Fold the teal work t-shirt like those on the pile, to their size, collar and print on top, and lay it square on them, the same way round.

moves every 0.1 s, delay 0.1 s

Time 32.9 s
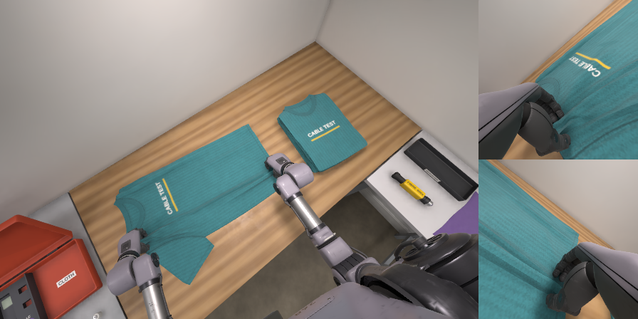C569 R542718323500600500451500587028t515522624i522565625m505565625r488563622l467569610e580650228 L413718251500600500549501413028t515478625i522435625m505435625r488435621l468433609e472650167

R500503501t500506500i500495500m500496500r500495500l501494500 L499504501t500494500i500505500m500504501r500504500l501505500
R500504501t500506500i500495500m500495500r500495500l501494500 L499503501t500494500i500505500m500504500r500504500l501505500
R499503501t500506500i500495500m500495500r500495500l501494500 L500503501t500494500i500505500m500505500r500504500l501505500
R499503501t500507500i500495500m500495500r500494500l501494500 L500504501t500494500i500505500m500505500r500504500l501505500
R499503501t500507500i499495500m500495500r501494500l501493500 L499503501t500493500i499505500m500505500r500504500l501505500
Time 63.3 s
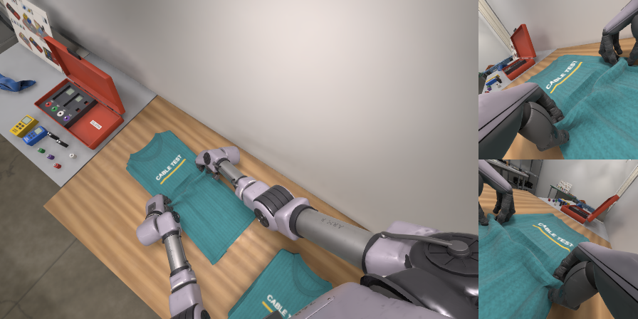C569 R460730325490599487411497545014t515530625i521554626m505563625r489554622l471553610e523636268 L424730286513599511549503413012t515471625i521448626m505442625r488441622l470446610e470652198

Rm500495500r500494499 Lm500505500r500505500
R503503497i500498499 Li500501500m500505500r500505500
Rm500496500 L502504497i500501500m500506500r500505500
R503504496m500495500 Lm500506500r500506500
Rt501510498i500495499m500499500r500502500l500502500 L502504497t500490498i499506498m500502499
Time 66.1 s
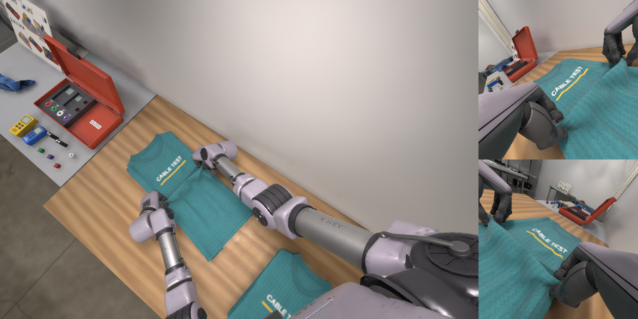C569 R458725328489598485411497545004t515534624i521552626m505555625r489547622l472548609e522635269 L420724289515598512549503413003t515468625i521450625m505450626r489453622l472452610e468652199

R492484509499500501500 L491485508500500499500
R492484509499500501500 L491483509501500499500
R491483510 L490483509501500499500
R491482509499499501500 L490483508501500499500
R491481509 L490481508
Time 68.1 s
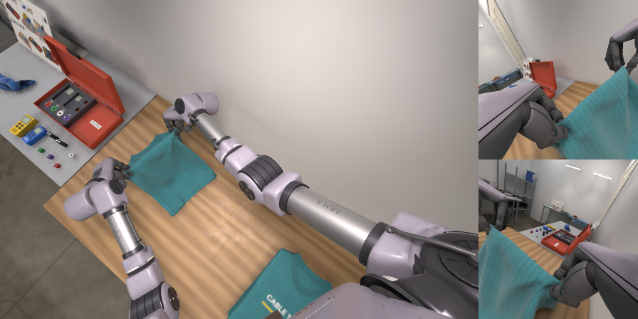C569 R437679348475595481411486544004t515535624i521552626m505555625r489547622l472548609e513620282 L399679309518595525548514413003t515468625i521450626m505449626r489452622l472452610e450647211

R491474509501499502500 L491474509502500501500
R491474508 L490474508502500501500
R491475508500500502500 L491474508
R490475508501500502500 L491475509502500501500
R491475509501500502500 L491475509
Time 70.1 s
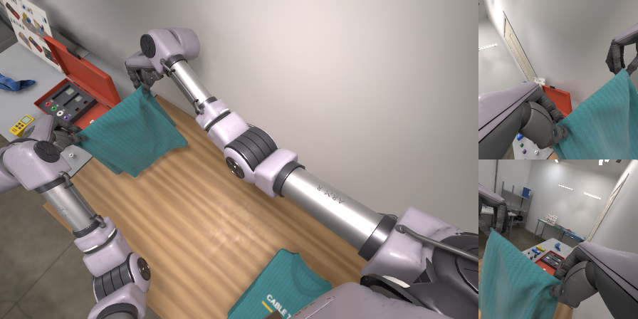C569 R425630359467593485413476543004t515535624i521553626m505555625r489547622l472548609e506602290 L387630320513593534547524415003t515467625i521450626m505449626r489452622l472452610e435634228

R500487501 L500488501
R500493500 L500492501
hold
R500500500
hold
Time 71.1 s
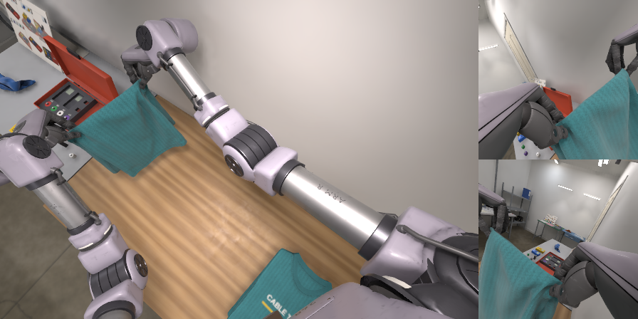C569 R425626359467593485413476543004t515535624i521553626m505555625r489547622l472548609e506600291 L387626320513593534547524415003t515467625i521450626m505449626r489452622l472452610e434632230

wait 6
B499501498
B493507491
B483516480
B473526467
B466534457
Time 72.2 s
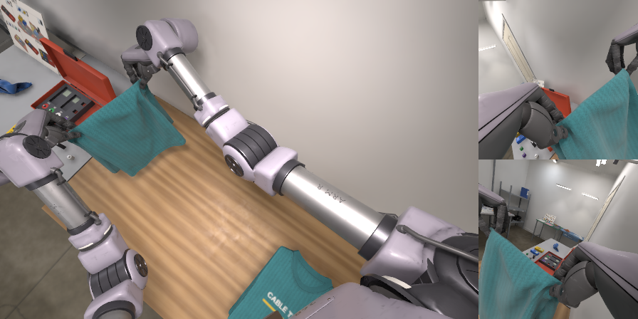C569 R426625359466593486413475544004t515535624i521553626m505555625r489547622l472548609e507600289 L388626320514593534546524415003t515467625i521450626m505449626r489452622l472452610e434632229

B461540451
B458543446
B457543446
L500500500 B460540449
Rt506539480 B465536455
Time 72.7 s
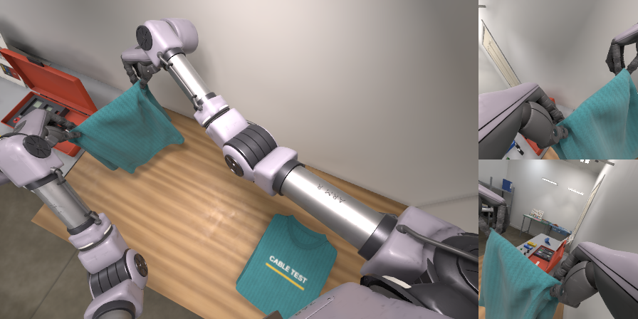C569 R425625358466593485414476544004t514535624i521553626m505556625r489547622l472548609e505600289 L387625319514593533546524415003t515467625i521450626m505449626r489452622l472452610e432631229

B473527466
B482518477
B492508489
B497502494
B495501488
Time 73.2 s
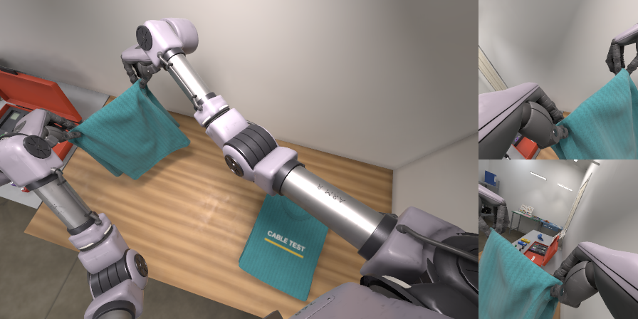C569 R425626360467593485413475542004t513535624i521552626m505556626r489547622l472548609e507601292 L388627320513593534548524416003t516467625i521450626m505450626r489453622l472452610e435632231

B490503477
B485506466
B480509456
B476512447
B473513440
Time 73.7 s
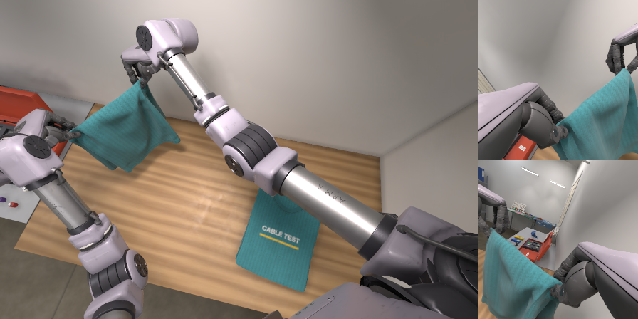C569 R426623360466593486413475544004t513535624i521552626m505556626r489547622l472548609e507598291 L388623321513593534547524415003t516467625i521450626m505450626r489453622l472452610e434629231

B470514434
B468515428
B467516425
B465517422
B465517420
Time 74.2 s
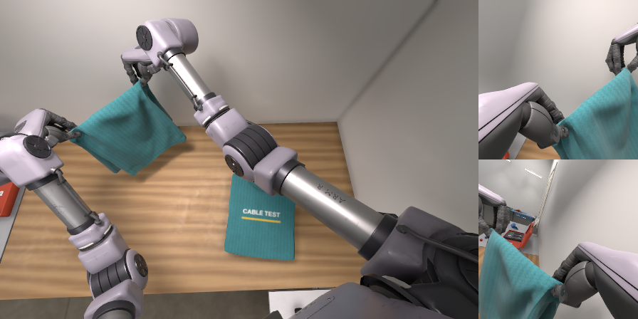C568 R431626361466593486414475545004t512536624i521552626m505556626r489547622l472548609e510600291 L392626322514593533546524414003t516467625i521450626m505450626r489453622l472452610e437632232

B464518419
B465517421
Lt504458479 B466517424
B469516428
B470515431
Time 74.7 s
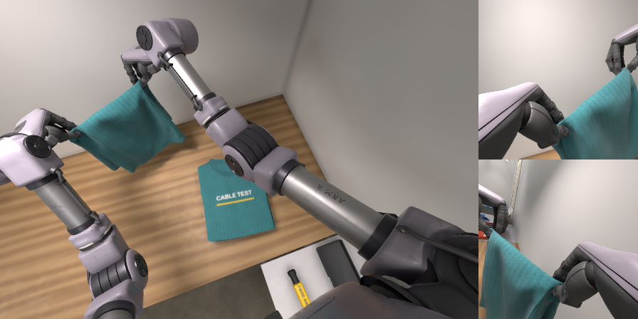C569 R430621357466593486414475545003t510536624i521552626m505557626r489547622l472548609e509596287 L391622319514593533546524414003t517467625i521450626m505450626r489454622l472452610e436627228

B473512438
B476511446
B480509455
B484507465
B488505475
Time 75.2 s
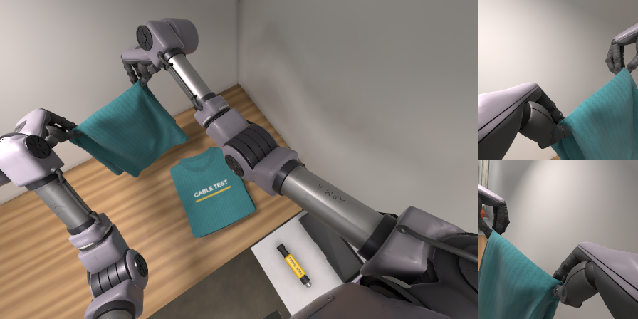C568 R427626361466593486414475544003t509537623i521552626m505557626r489547622l472548609e507600292 L389626322514593533546524414003t518467625i521449626m505451626r489455621l472452610e434632232

B493503484
hold
hold
hold
hold
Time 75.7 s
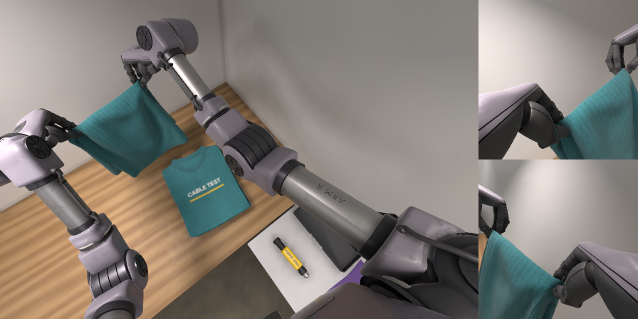C569 R424624362467593484412475541003t509537623i521552626m505557626r489547622l472548609e507598296 L387624322512593534549524416002t518467625i521449626m505451626r489455621l472452610e436630233

hold
hold
hold
R500500500
hold
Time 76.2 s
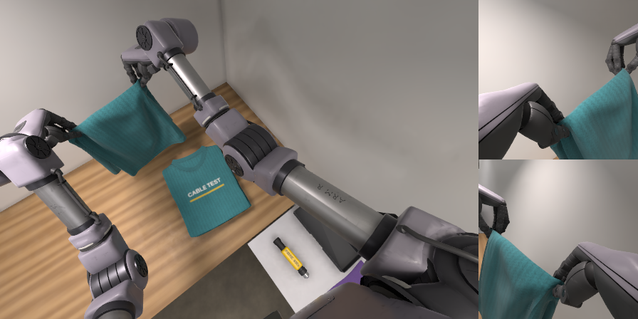C569 R424624362467593484412476541003t509537623i521552626m505557626r489547622l472548609e507598296 L387624322512593534549524416002t518467625i521449626m505451626r489455621l472452610e436630233

hold
hold
hold
hold
hold
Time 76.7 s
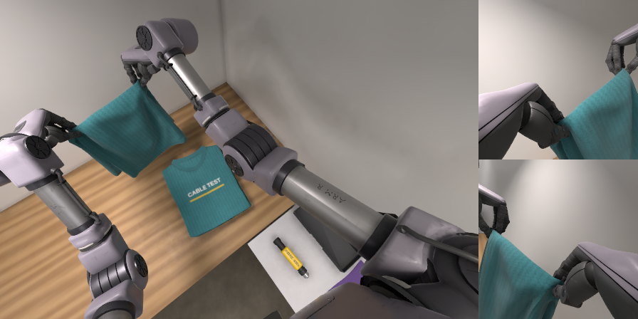C569 R424624362467593484412476541003t509537623i521552626m505557626r489547622l472548609e507598296 L387624322512593534549524416002t518467625i521449626m505451626r489455621l472452610e436630233

hold
hold
hold
hold
hold
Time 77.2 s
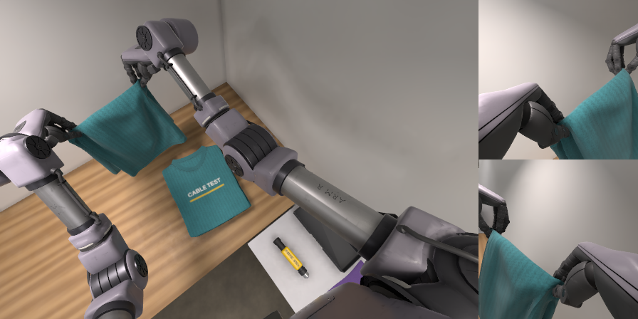C569 R424624362467593484412476541003t509537623i521552626m505557626r489547622l472548609e507598296 L387624322512593534549524416002t518467625i521449626m505451626r489455621l472452610e436630233

hold
hold
hold
hold
hold
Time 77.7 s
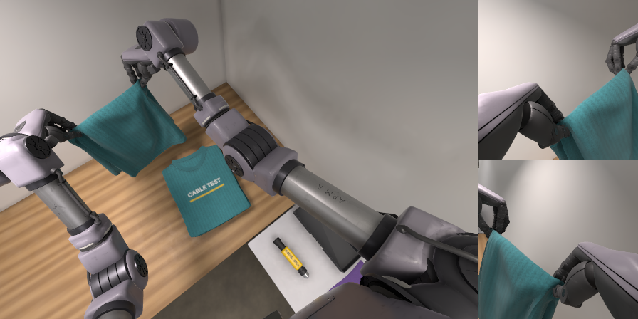C569 R424624362467593484412476541003t509537623i521552626m505557626r489547622l472548609e507598296 L387624322512593534549524416002t518467625i521449626m505451626r489455621l472452610e436630233

hold
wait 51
R503501502501501500500 L502501503500501501500
R506502504501503499500 L504501506499502501500
R508503505501504499500 L505502509499503502500
R508502505502503499500 L505502510
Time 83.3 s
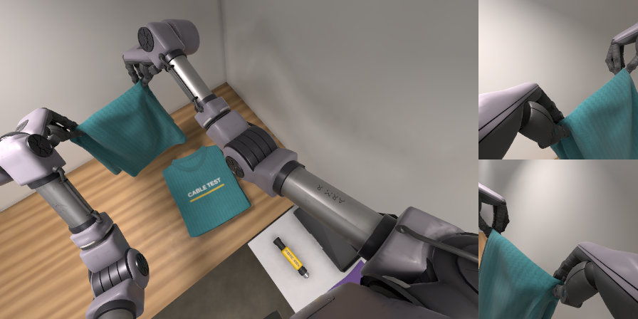C569 R426625363467593486413476543003t509537623i521552626m505557626r489547622l472548609e507600295 L388625323512593533548524416002t518467625i521449626m505451626r489455621l472452610e437630234

R510503506502503499500 L506503510499502502500
R511503506502504499500 L506503511499503503500
R512503507503505498500 L507503513499503503500
R512504507503505498500 L508504513499503503500
R512504508503504498500 L508504514499503503500
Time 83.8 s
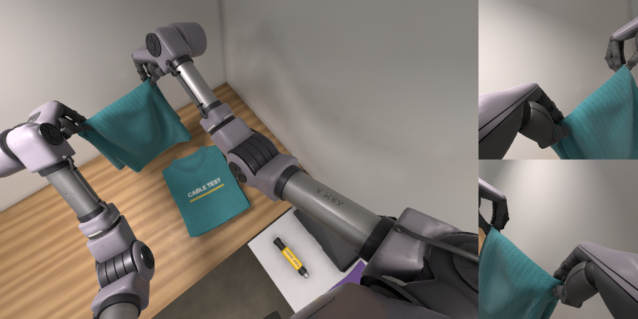C569 R431626366468595492416476548003t509537623i521551626m505557626r489547622l472548609e509605294 L391626329510595531543524413002t518467625i521449626m505451626r489455621l472452610e440628239

R514504508503505498500 L508504515499503503500
R514504508503505498500 L509504515499504503500
R513505508503505498500 L509505515499504503500
R513505509503505498500 L509504516499504504500
R514504508503505498500 L510504516498503504500
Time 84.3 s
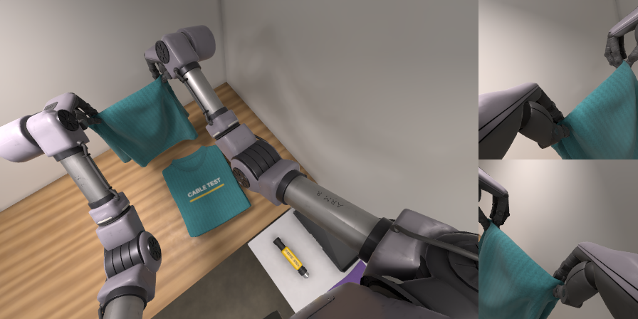C569 R438629371471596500419476554003t508537623i521551626m505557626r489547622l472548609e511609292 L396629337506596529536525410002t518467625i521449626m505451626r489455621l472452610e445625244

R514504508502505498500 L509504515499503503500
R513505508502505498500 L509504515499503503500
R512504507503505498500 L508504514499503503500
R512504507503505498500 L509504514499504503500
R511504507502505498500 L507504513500503503500
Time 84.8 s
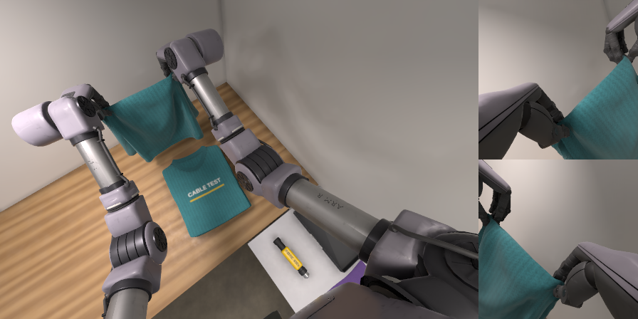C569 R445631376475596508424475560002t508537623i521551626m505557626r489547622l472548609e513613291 L400631345502597526529524407002t518467625i521449626m505451626r489455621l472452610e448621249

R510503507502504498500 L507503512500503503500
R510503506502504498500 L508503511500503503500
R508503504502503498500 L506503510499502502500
R507503504502503499500 L505502509499502502500
R506502504501503499500 L504501507500502502500
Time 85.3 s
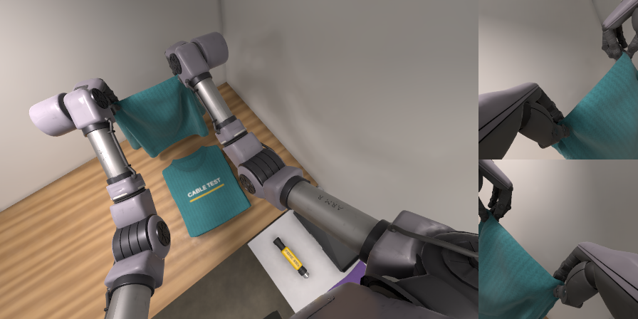C569 R451633379479597513428476565002t508537623i521551626m505557626r489547622l472548609e514616290 L404633351499597525523525406002t519467625i521449626m505451626r489455621l472452610e451617252

L503501504
hold
hold
hold
hold
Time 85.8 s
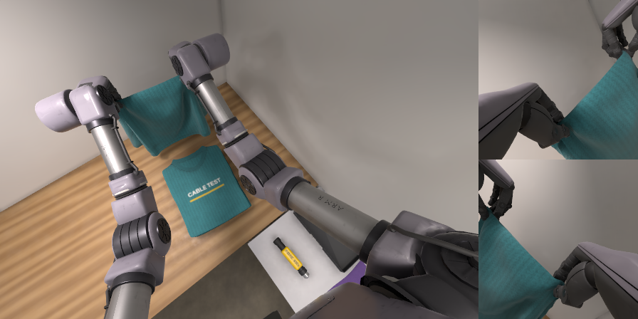C569 R453634380480597514429476567002t508537623i521551626m505557626r489547622l472548609e515616290 L405634353498597525521525405002t519467625i521449626m505451626r489455621l472452610e451616254

hold
hold
hold
L500500500
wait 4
R500504500 L500504500
R500508500 L500509500
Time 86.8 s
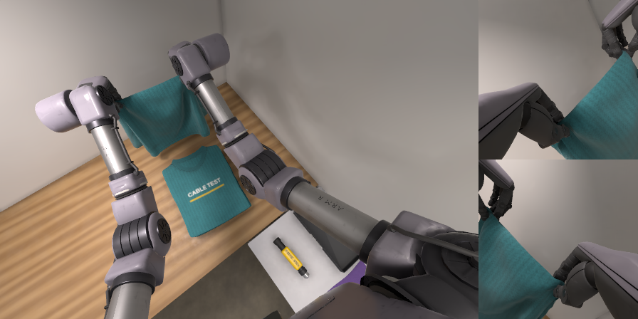C569 R452634380480597514429476566002t508537623i521551626m505557626r489547622l472548609e515616290 L405634353498597525521525405002t519467625i521449626m505451626r489455621l472452610e451616253

R501512500 L500513500
R501515500 L500515500
R500517500 L499516500
R500517500 L499517499
R500516501 L500516500
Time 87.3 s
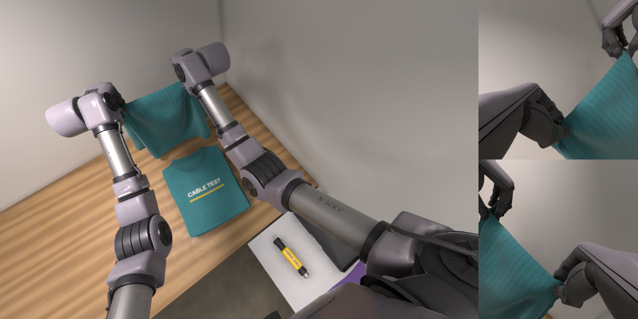C569 R453641380480597514429476566002t508537623i521551626m505557626r489547622l472548609e516618289 L405641353498597525521525405002t519467625i521449626m505451626r489455621l472452610e451618252

R500515501501500500500 L500515500
R500512500 L500513500500499500500
R500510499 L500511500
R500506500 L500505500
hold
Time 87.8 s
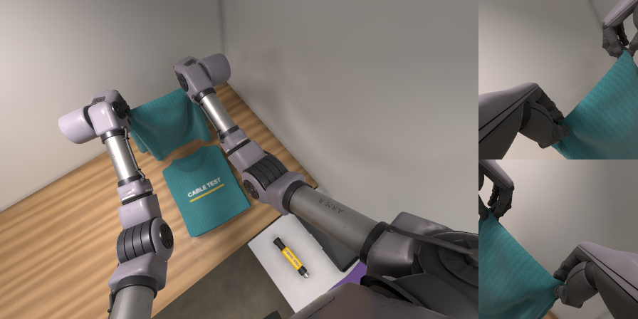C569 R453648380480597515429475566002t508537623i521551626m505557626r489547622l472548609e517620288 L405648353498597525521525406002t519467625i521449626m505451626r489455621l472452610e452620251

hold
hold
hold
hold
hold
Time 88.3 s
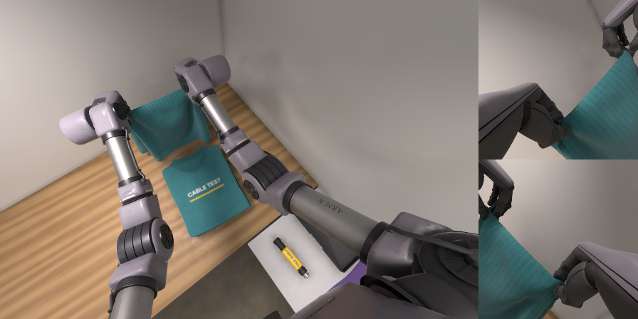C569 R453649380480597515429475566002t508537623i521551626m505557626r489547622l472548609e517620288 L405649353498597525521525406002t519467625i521449626m505451626r489455621l472452610e452620251

L500499501
R500499500
hold
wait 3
B499500500
B490500500
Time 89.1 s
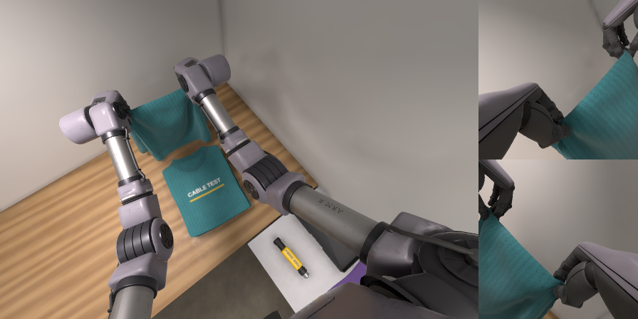C569 R453648380480597515429475566002t508537623i521551626m505557626r489547622l472548609e517620288 L405648353498597525521525406002t519467625i521449626m505451626r489455621l472452610e452620251

R500500500 B475500500
L501502497 B460500500
B450500500
B445500500
B446500500
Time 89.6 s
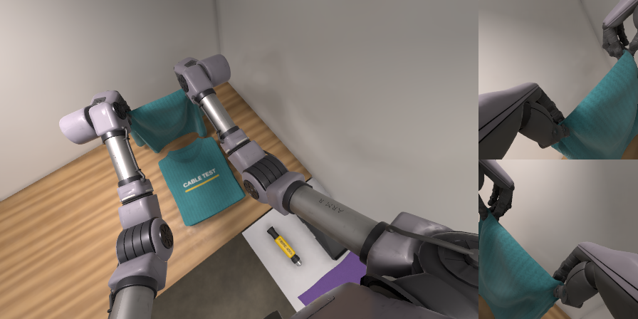C569 R453649376480597515430475567002t508537623i521551626m505557626r489547622l472548609e517620283 L405649350498597525521525405002t519467625i521449626m505451626r489455621l472452610e452620247

B454500500
B468500500
B484500500
hold
hold
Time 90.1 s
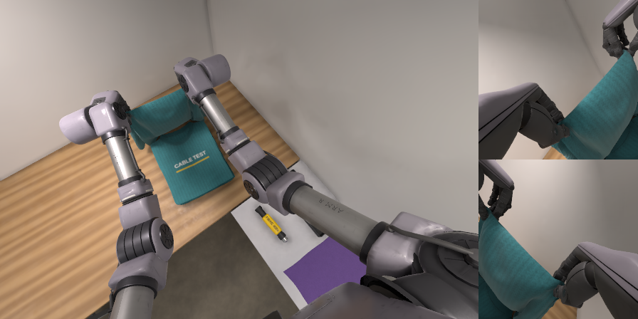C569 R453649381480597515430475567002t508537623i521551626m505557626r489547622l472548609e516620288 L405649354498597525520525405002t519467625i521449626m505451626r489455621l472452610e450620252

hold
hold
hold
hold
R500500500
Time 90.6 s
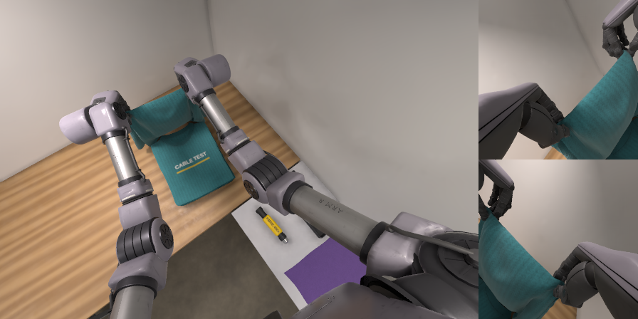C569 R452648381480597516430475567002t508537623i521551626m505557626r489547622l472548609e516620288 L405648355498597525520525405002t519467625i521449626m505451626r489455621l472452610e450620252

hold
hold
hold
hold
hold
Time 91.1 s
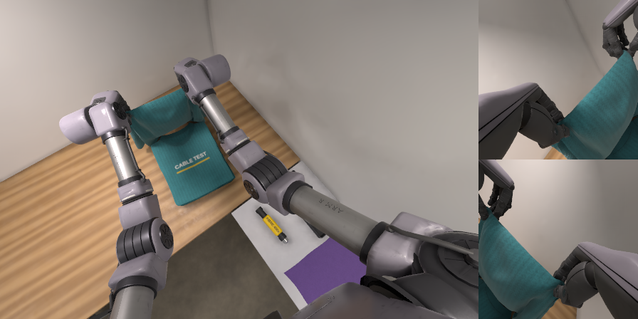C569 R452648381480597516430475567002t508537623i521551626m505557626r489547622l472548609e516620288 L405648355498597525520525405002t519467625i521449626m505451626r489455621l472452610e450620252

hold
hold
hold
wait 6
R501500500498500502500 L500500499500501498500
R502500499496499503500 L500500498501502496500
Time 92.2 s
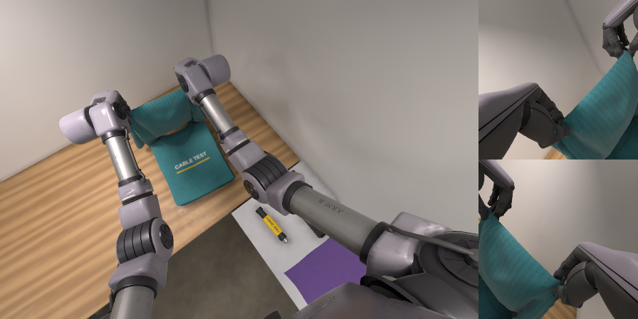C569 R452648381480597515430475567002t508537623i521551626m505557626r489547622l472548609e516620288 L405648355498597525520525405002t519467625i521449626m505451626r489455621l472452610e450620252

R502501498495498504500 L500500498502502494500
R502501498495498505500 L500501497501502493500
R503502498495498506500 L501501496501502492500
R503501498494498506500 L501501496502502492500
R504501497493498506500 L500502496502502491500
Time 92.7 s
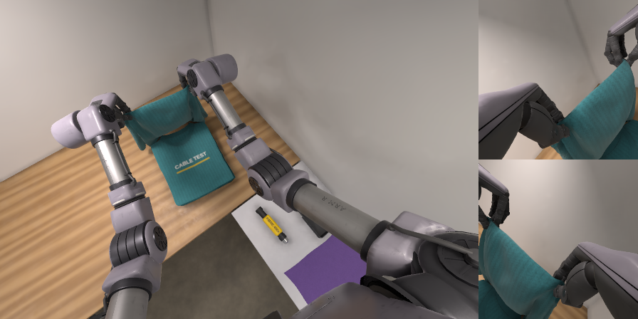C569 R453649380471595506430475567002t508537623i521551626m505557626r489547622l472548609e519621290 L405649353511596527520525405002t519467625i521449626m505451625r489455621l472452610e447620250

R503501497492497507500 L500501496502503490500
R503502497492497507500 L500501496502503490500
R503501498493497507500 L501502496502503490500
R504501498493498507500t512537481 L501502496502503490500
R503502498493498507500 L500502496502502491500
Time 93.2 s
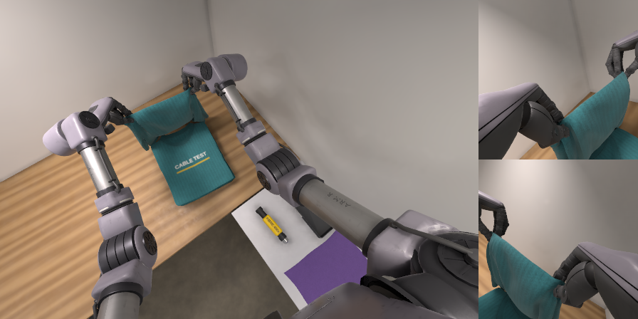C569 R455650378459591491430475567002t508537623i521551626m505557626r489547622l472548609e524621293 L407650351529591530520525405002t519467625i521449626m505451625r489455621l472452610e441621247

R503502497494498506500 L500501496502502492500
R503502498495498505500 L500502496501502492500
R502501498495498504500m500486493 L500501497501502493500
R502500499496498504500 L500500498501502495500
L500500499501501497500
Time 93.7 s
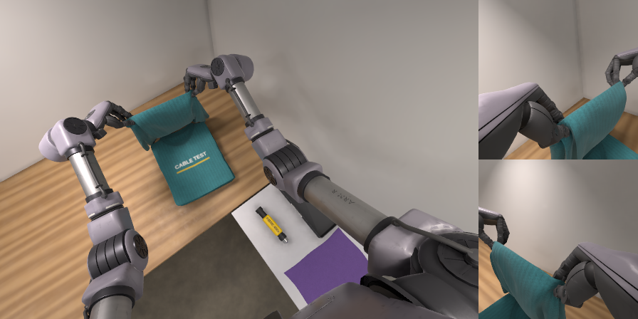C569 R456650376451585481430475567002t507537623i521551626m505558626r489547622l472548609e528622296 L407650349543585531520525405002t518467625i521449626m505451625r489455621l472452610e436621245

R500500500499500501500
R500500500
hold
hold
R500500500
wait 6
R501502498502500498500 L502501498499499503500
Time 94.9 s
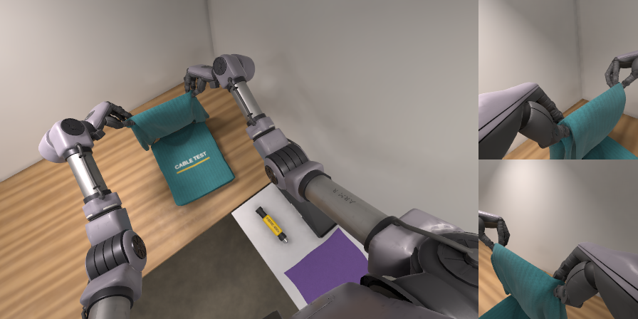C569 R456650376450584479430475567002t507537623i521551626m505558626r489547622l472548609e529622296 L407650349544584531520525405002t518467625i521449626m505451625r489455621l472452610e435621245

R501504496505501496500 L503503496499499506500
R502505493506502494500 L505505495498498508500
R502505492507503493500 L504506494498497510500
R503506492508503492500 L506506494498497511500
R503507492509503491500 L506507493497497512500
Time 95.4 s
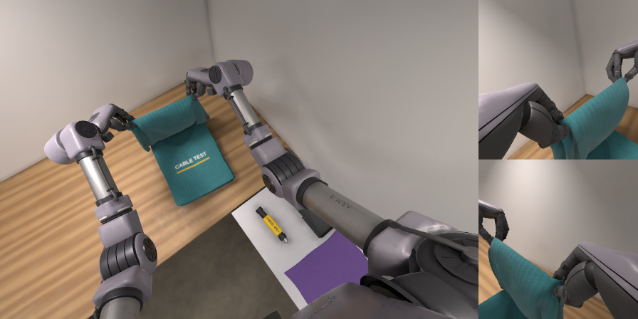C569 R457652374457589488430475567002t507537623i521551626m505557626r489547622l472548609e528626291 L408652347533589530520525405002t519467625i521449626m505451625r489455621l472452610e441625243

R502507492509503491500 L506507494497497512500
R502506493508503492500 L505506494498498511500
R502506493507502493500 L505506495498498509500
R502505494505502495500 L504505496498498507500
R502505495503501497500 L503505496499499504500
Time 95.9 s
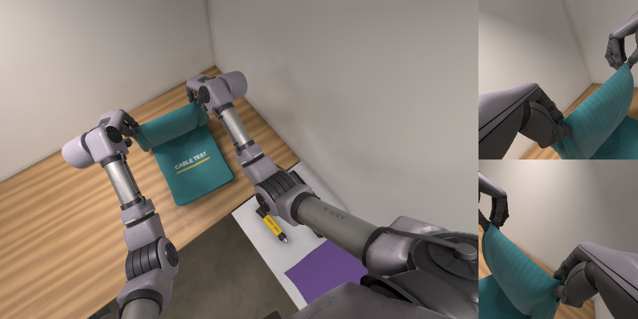C569 R459656370470595504430475567002t507537623i521551626m505557626r489547622l472548609e523630281 L411656344513595528520525405002t519467625i521449626m505451625r489455621l472452610e452630241

R502506495 L503506495
R503507494499500500500 L503507494
R504507494 L503507494
R504508494499500500500 L504508494499501499500
R504509493 L504509493
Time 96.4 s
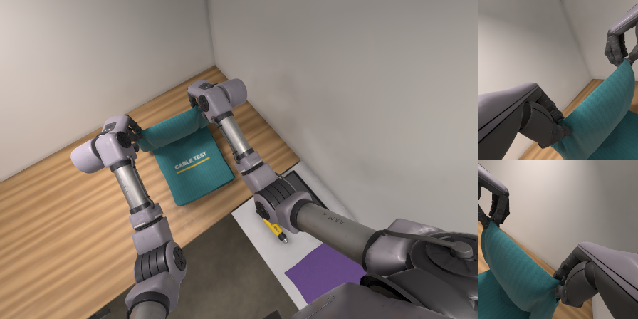C569 R460660367473596506430476567002t507537623i521551626m505557626r489547622l472548609e524633277 L412660341509596527520525405002t519467625i521449626m505451625r489455621l472452610e455633239

R504509493499500500500 L503509492499500499500
R504510492 L504510491
R505510491499499500500 L505510492500500499500
R505511491498499500500 L505511492
R506511491 L505512491499501499500
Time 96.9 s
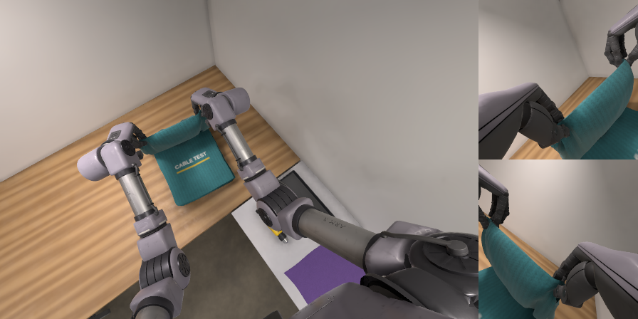C569 R462665363473596505430477567002t507537623i521551626m505557626r489547622l472548609e525636273 L414665337511596526520523405002t519467625i521449626m505451625r489455621l472452610e457636235

R505511491499500500500 L505511490499501499500
R505513490498500501500 L505512489499500498500
R506513489498500501500 L506513489500500497500
R507513489497499501500 L506513489500501497500
R507513489497499502500 L506513488500501497500
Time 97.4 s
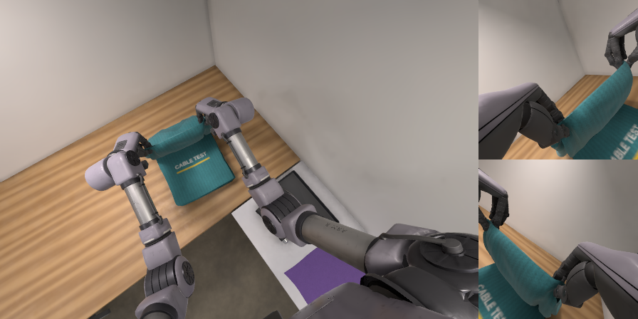C569 R466671358472596502430478568002t507537623i521551626m505557626r489547622l472548609e529639268 L418671331514596525520522404002t519467625i521449626m505451625r489455621l472452610e460639230

R507513489497499502500 L506514488500501496500
R507513488496499502500 L506514488500501495500
R507514489496499503500 L505513488500501495500
R508515489496499503500 L506514488500501496500
R508515488496499503500 L507515487500501496500
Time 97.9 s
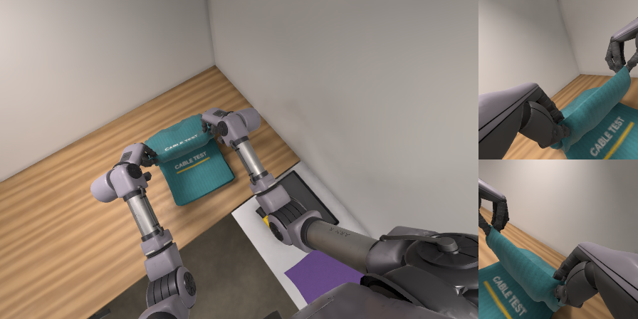C569 R469678351468595495430479568002t507537623i521551626m505557626r489547622l472548609e534643264 L421678325522594525520520404002t519467625i521449626m505451625r489455621l472452610e460643224

R507514488497499502500 L506515487500501496500
R507514488498499501500 L506514488500501497500
R507514488499500501500 L506514488
R507514488 L507514488
R507515487 L507514487500500499500
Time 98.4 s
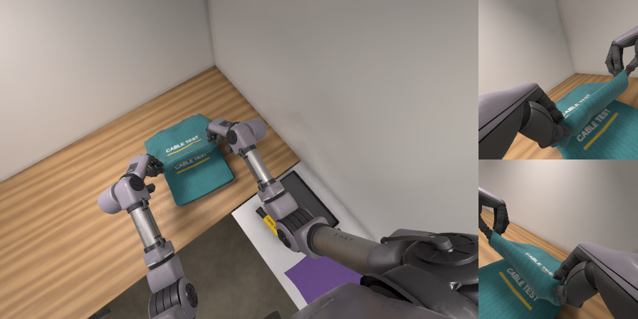C569 R473686345465593490429480568002t507537623i521551626m505557626r489547622l472548609e539646260 L425686318527593524520519404002t519467625i521449626m505451625r489455621l472452610e461646217

R506514488 L507514487
R506513488 L506514488
R507513488499499500500 L506513489
R507514488 L506513488
R507513489 L506513489500500499500
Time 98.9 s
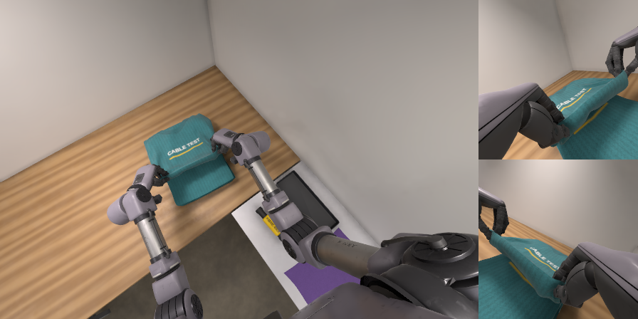C569 R476694338464593490429480568002t507537623i521551626m505557626r489547622l472548609e543648254 L428694312528593525520519404002t518467625i521449626m505451625r489455621l472452610e465648211

R506513489500500501500 L506513489
R506512489 L506512489
R506512489 L506512489
R505511490499500500500 L506511490
R505511491 L505511490500501499500
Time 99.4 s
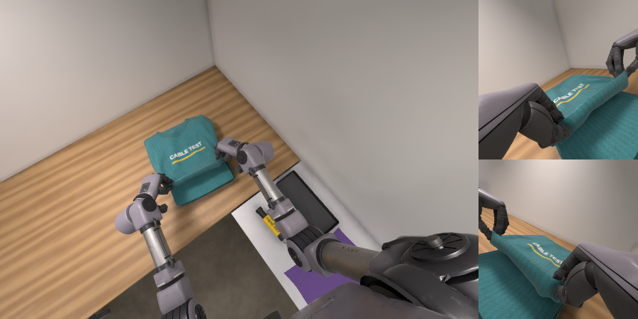C569 R480701332464593490429480568002t507537623i521551626m505557626r489547622l472548609e546650248 L431701306529593525520519404002t518467625i521449626m505451625r489455621l472452610e467650205

R506511491 L505511491
R505510491 L505511491
R505509492 L505509492
R504509493 L504508492
R504508493 L504508493
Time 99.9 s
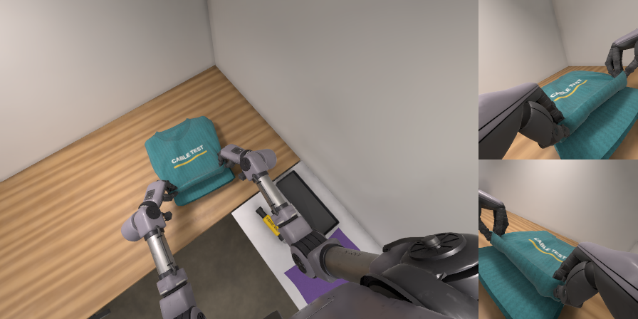C569 R482706327463592489429480568002t507537623i521551626m505557626r489547622l472548609e549650245 L434706301529592525520519404002t518467625i521449626m505451625r489455621l472452610e469650201

R504508492 L504508493
R504507493 L504507494
R503506495 L503506495
R502504497 L501504496
hold
